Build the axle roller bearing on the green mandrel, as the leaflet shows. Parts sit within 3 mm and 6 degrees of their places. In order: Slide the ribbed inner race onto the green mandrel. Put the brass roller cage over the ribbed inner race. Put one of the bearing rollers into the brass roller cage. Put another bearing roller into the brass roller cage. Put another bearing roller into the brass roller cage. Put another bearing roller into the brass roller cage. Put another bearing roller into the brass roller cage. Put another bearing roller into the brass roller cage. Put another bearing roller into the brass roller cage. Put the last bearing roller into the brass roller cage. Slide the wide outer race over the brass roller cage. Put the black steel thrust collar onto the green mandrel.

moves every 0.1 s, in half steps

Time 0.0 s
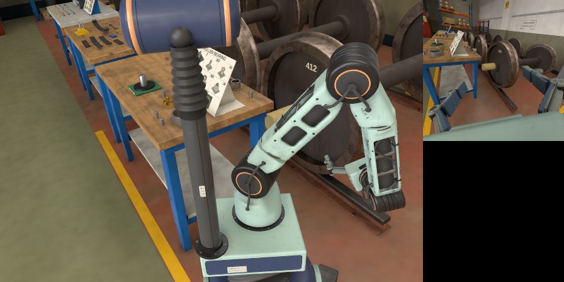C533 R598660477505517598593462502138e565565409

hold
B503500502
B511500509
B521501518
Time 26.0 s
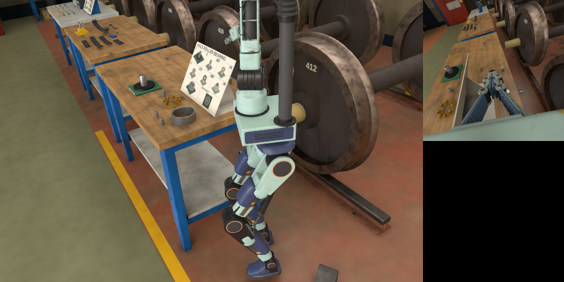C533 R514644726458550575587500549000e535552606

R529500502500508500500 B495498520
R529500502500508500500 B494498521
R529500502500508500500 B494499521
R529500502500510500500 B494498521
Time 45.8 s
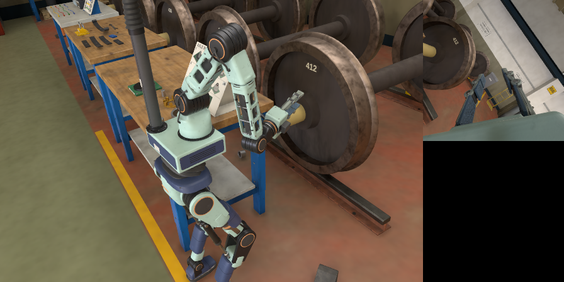C533 R570653552564488576514404474048e509575500

R478512583486472478500
R473512581486472478500
R471514581487472477500
R471512580489474476500
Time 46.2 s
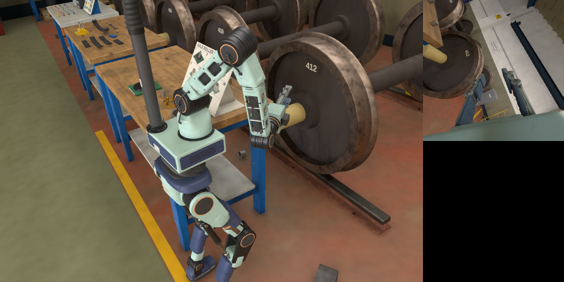C533 R565656570544487589501401485048e516579501

R469514576488474475500
R465516573486474475500
R465516571488474475500
R462518570490474474500
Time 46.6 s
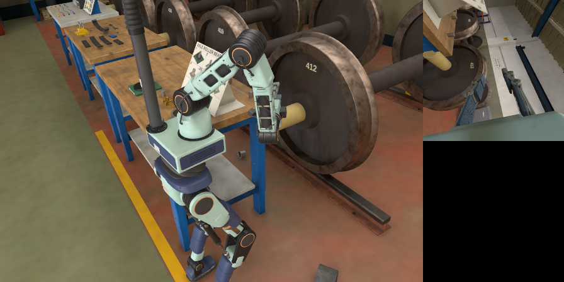C533 R558658584526488596486401491048e524582505

R461518569490474474500
R459520565490474474500
R459520563491474476500
R458520561493474475500
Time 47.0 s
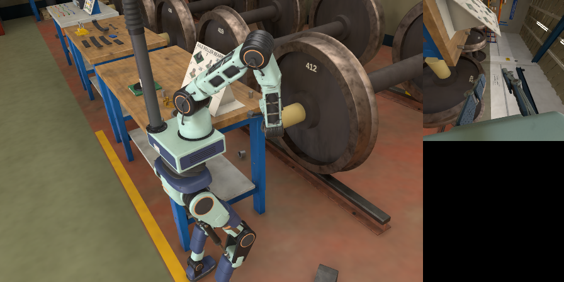C533 R548663601501492600465407492048e531585511

R457522559492476473500
R453524557492476473500
R453524555494474472500
R454526554494474472500
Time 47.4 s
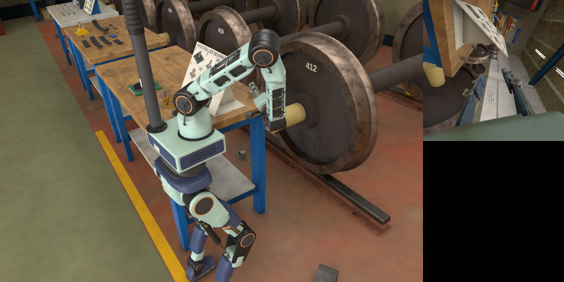C533 R538668614481498598448415488048e537587518

R454526552495476474500
R453526550496476473500
R454526548496474471500
R455528545496474473500
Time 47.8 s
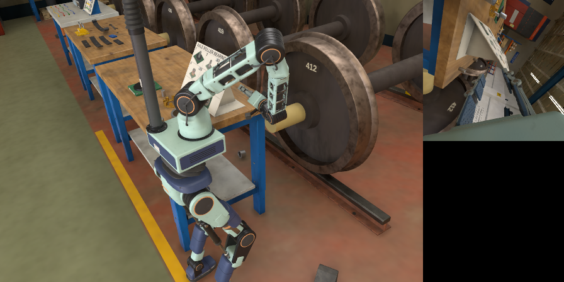C533 R527674625462506592434428478048e543589527

R452528544498476472500
R451530542498476472500
R454528539498476472500
R460526534498480477500
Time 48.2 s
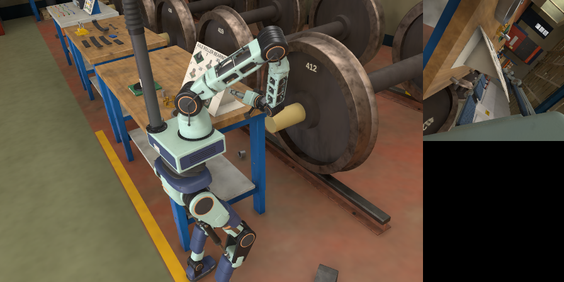C533 R516681634448516584426443465048e546590537

R470520525498484481500
R479512516499490487500
R489508509498494492500
R495504503
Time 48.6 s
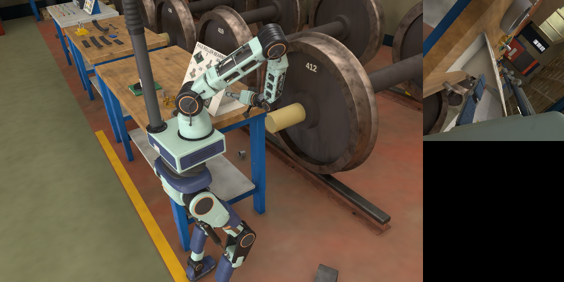C533 R511684639442522579424450458048e547590543

hold
hold
hold
hold
R492502512
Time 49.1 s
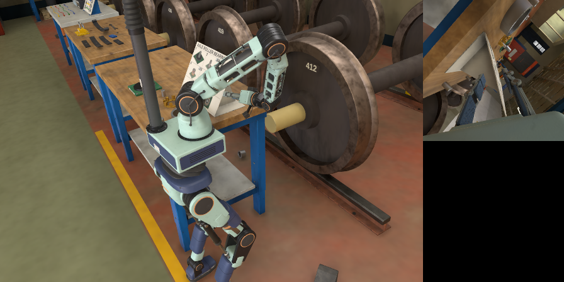C533 R511684639442523579424450458048e547590543

R483506525
R474510534
R471510538
R471510538
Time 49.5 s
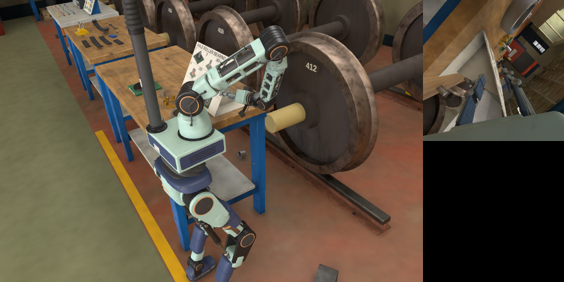C533 R506686645442523578424450458048e549594547

R472508539
R472510539
R472510539
R475508536
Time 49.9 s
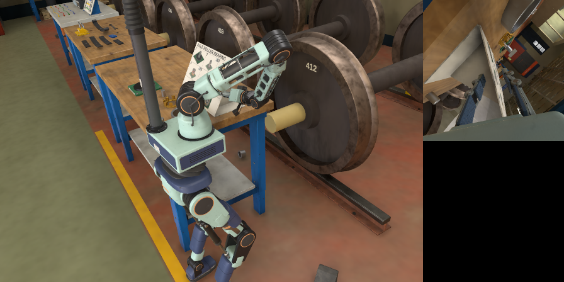C533 R500688654442523578424450458048e552599552

R478506530
R485506520
R491504513
hold
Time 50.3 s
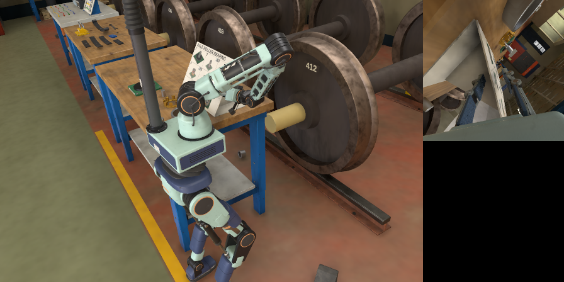C533 R496690659442523578424450458048e554602555

hold
R499500498500500500460
R500500500500500500460
R500500500500500500460
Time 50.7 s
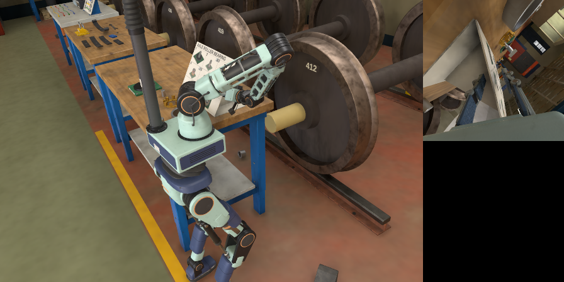C533 R496690659442523578424450458046e554602555

R500500500500500500460
R500500500500500500469
hold
hold
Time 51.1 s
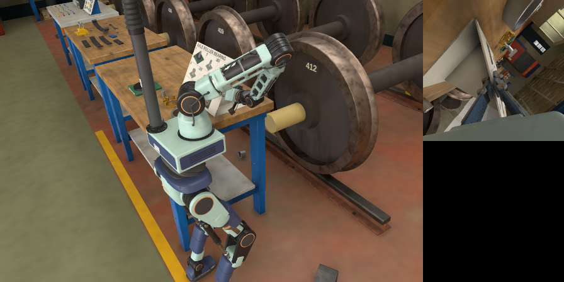C533 R496690659442523578424450459003e554602555

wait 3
R502500499502500499500
R502498499
R500492500
R500484500
